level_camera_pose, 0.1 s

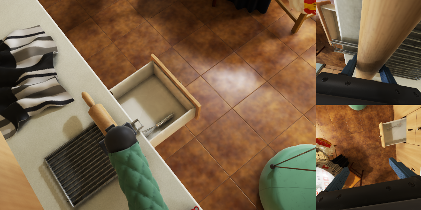R 195 463 903, 0 100 0, -79 0 -61, 110. L -204 923 294, -27 89 36, -79 0 -61, 55. Camera 1485, -6 91 40, 100 6 0
R549616476500600500421500439110 L449731324473589536421500439055

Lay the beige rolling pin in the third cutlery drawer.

L449731324473589536421500439045
